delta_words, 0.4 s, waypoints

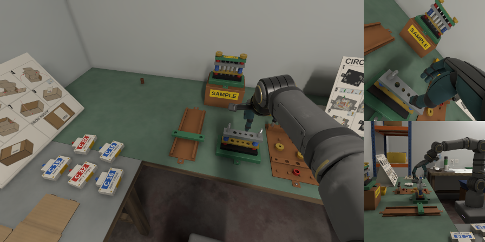R 214 394 411, 2 100 -1, 26 0 96, 42, tips 12 12 105, 17 66 105, 3 67 106. Base. Camera 1345, 0 69 73, 100 0 0

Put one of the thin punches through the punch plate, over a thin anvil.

R up 2 away 1 open 2t500494501i499508501m500489494 B500500500
